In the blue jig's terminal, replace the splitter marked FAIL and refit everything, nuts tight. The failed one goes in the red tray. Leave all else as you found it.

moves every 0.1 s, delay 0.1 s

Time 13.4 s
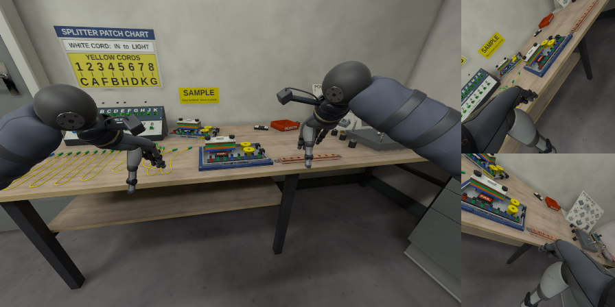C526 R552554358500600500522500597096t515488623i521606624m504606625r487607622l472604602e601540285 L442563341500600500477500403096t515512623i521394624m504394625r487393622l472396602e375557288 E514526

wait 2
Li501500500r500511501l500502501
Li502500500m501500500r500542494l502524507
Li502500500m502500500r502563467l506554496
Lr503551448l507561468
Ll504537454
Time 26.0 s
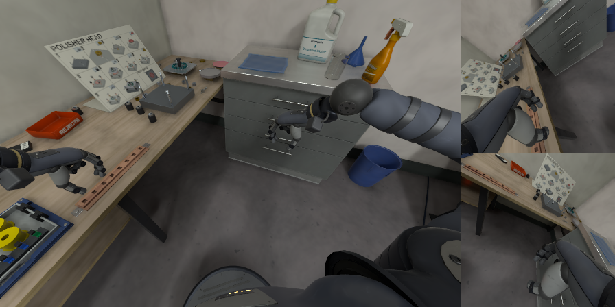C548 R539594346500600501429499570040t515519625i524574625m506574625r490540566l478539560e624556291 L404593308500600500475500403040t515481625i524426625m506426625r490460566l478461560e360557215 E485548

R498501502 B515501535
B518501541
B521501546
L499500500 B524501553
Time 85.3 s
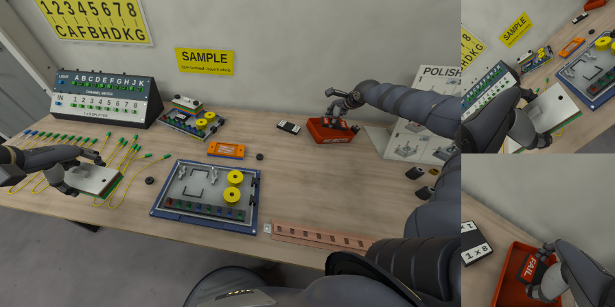C548 R612615406499600500524500597055t515511624i524582625m506582626r490542556l478541551e615548304 L404591308500600500475500403065t515494625i524414626m506414626r490457556l478458551e361546213 E485548

hold
R500500500500500500500
hold
hold
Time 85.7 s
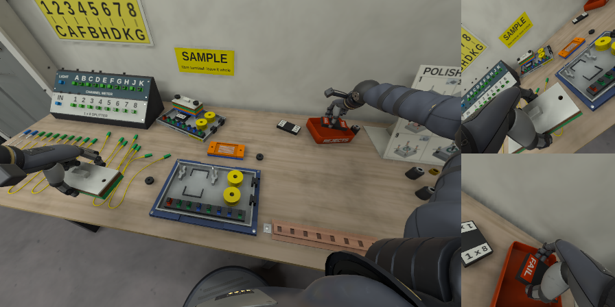C548 R612615406500600500525500597055t515511624i524582625m506582626r490542556l478541551e615548304 L404591308500600500475500403065t515494625i524414626m506414626r490457556l478458551e361546213 E485548

R500502499500502500500
R500505499500504500500
R500507499500505500500
R501509499500506500500
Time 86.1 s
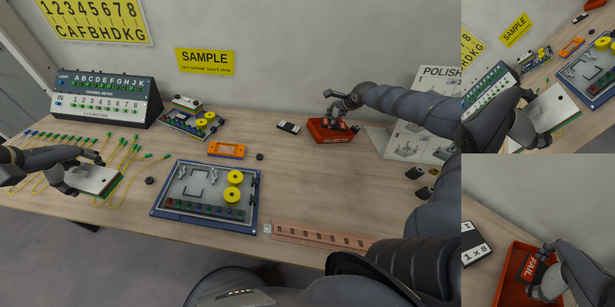C548 R612617405500600500529500596055t515511624i524582625m506582626r490542556l478541551e614549304 L404591308500600500475500403065t515494625i524414626m506414626r490457556l478458551e361546213 E485548

R501513499
R500517499
R500518500
R501518500
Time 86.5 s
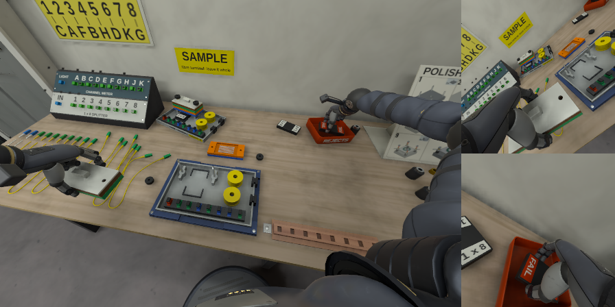C548 R612624405500600500533500595055t515511624i524582625m506582626r490542556l478541551e613551306 L404591308500600500475500403065t515494625i524414626m506414626r490457556l478458551e361546213 E485548

R500516500
R500513500
R500507500
hold
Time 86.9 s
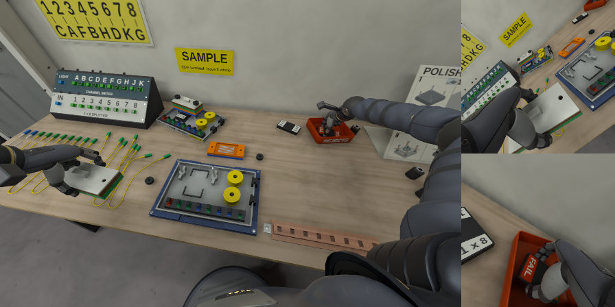C548 R612630405500600500533500595055t515511624i524582625m506582626r490542556l478541551e612553307 L404591308500600500475500403065t515494625i524414626m506414626r490457556l478458551e361546213 E485548

hold
R500501499t500514499i500493500m499492499r500501500
Rt500505500i500498500m500497500r500501500
Rt500499500i500501500m500501500r500499500
Rt500498500i500502500m500502500r500499500
Rt500497500i500503500m500503500
Rt500496500i500504500m500504500
Rt500496500i500505500m500505500r500500503l500500503
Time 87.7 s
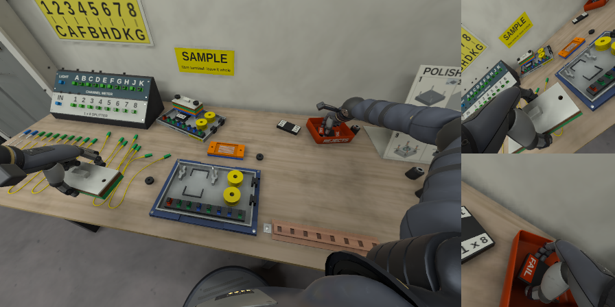C548 R612630405500600500533500595061t515508625i524584625m506584626r490542556l478541551e612553307 L404591308500600500475500403065t515494625i524414626m506414626r490457556l478458551e361546213 E485548

Rr500499504l500499503
R500498500t500497500i500504500m500504500r500499507l501498506
R500490500t500497500
R500480500r500499504l500500503
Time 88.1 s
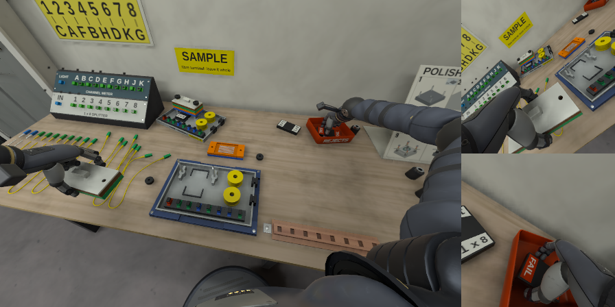C548 R612630405500600500533500595070t515504625i524590625m506590626r490541562l479540556e613553307 L404591308500600500475500403065t515494625i524414626m506414626r490457556l478458551e361546213 E485548

R500472500r500500502l500500502
R499467500500501500500r500500502l500500502
R494465502500503500500
R487465504500504500500
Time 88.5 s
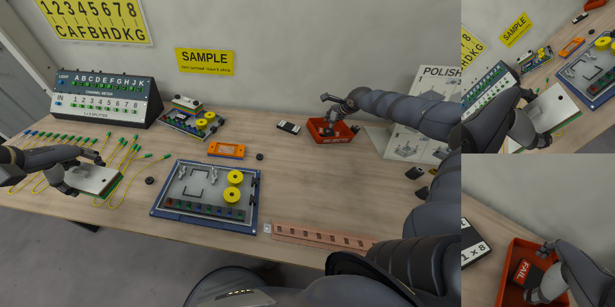C548 R612617405500600500534500594073t515502625i524591625m506591626r490540565l479539559e614549304 L404591308500600500475500403065t515494625i524414626m506414626r490457556l478458551e361546213 E485548

R474471509499505500500
R462480513499506500500e482487517
R455490515500506499500e476489524
R453496516500506500500e473492524
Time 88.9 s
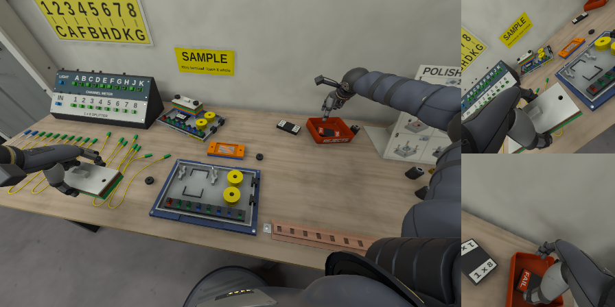C548 R599606410500600500541500591073t515502625i524591625m506591626r490541566l479539559e608544311 L404591308500600500475500403065t515494625i524414626m506414626r490457556l478458551e361546213 E485548

R453501516500505500500e469495526
R454503515500505500500
R457511514500506500500
R461520513500506500500
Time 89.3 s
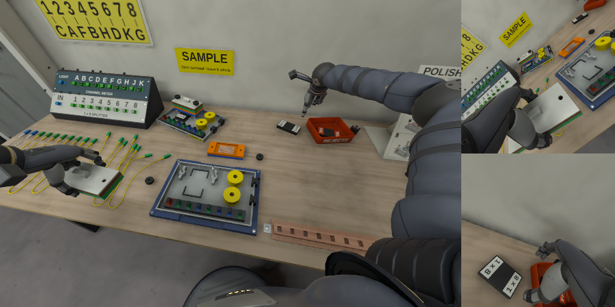C548 R578607416500600500549500587073t515502625i524591625m506591626r490541566l479539559e594543321 L404591308500600500475500403065t515494625i524414626m506414626r490457556l478458551e361546213 E485548

R472531509500506500500
R484536506500506500500
R493531503501504500500
R498521501501502500500
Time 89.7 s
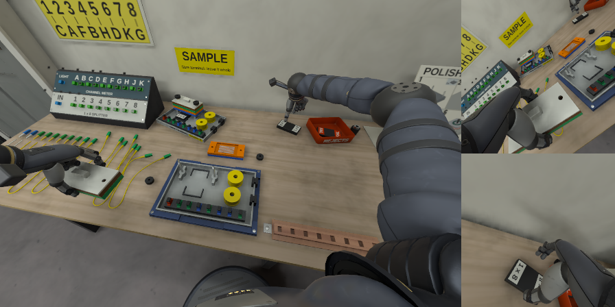C548 R567620419500600500557500582073t515502625i524591625m506591626r490541566l479539559e584550327 L404591308500600500475500403065t515494625i524414626m506414626r490457556l478458551e362546213 E485548

R500510499e496501502
R500502500500501500500e497497500
hold
R500500500500500500500
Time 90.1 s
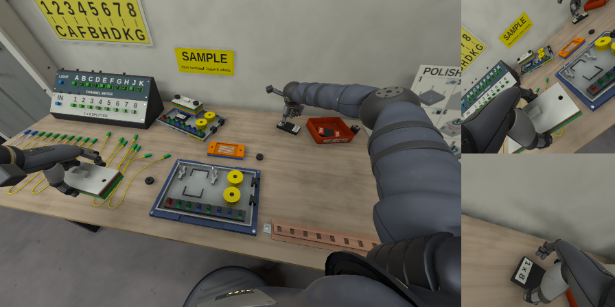C548 R567624420500600500558500581073t515502625i524591625m506591626r490541566l479539559e582551328 L404591308500600500475500403065t515494625i524414626m506414626r490457556l478458551e361546213 E485548

hold
hold
hold
R500507499t500503500i500496500m500496500
R500513500t500504500i500495500m500495500
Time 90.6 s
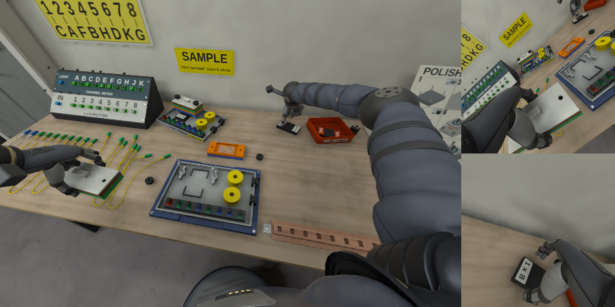C548 R567625420500600500558500582073t515502625i524591625m506591626r490541566l479539559e582552328 L404591308500600500475500403065t515494625i524414626m506414626r490457556l478458551e361546213 E485548

R499515500t500504500i500495500
R499513500t500504500i500495500m500495500
R500509500t500504500i500495500m500495500
R500504500t500504500i500495500m500495500
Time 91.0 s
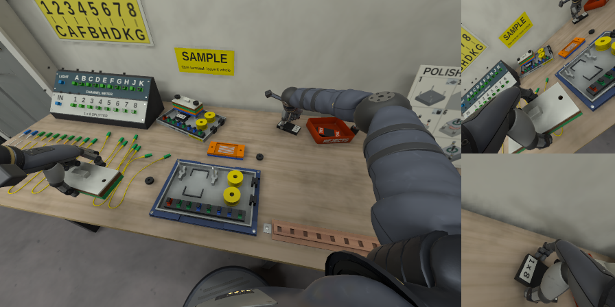C548 R567631420500600500558500582062t515507625i524584625m506584626r490541566l479539559e581555328 L404591308500600500475500403065t515494625i524414626m506414626r490457556l478458551e361546213 E485548

R500501500t500504500i500495500m500494500
Rt500500499i500499500m500499499
Rt500507500i499497500m500497499r500500499
Rt501515499i499495499m500495498r500500497l500500497
Rt501519498i499492499m500492498l501500497
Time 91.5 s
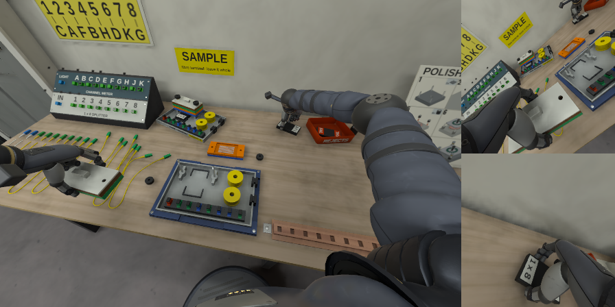C548 R567631420500600500558500582057t515509624i524581625m506581625r490541565l479539559e581555328 L404591308500600500475500403065t515494625i524414626m506414626r490457556l478458551e361546213 E485548

Rt501518498r500500497
Rt501518498i500490499m500490498r500500497l501501498
Rl500500498
Rr500500497l500500498
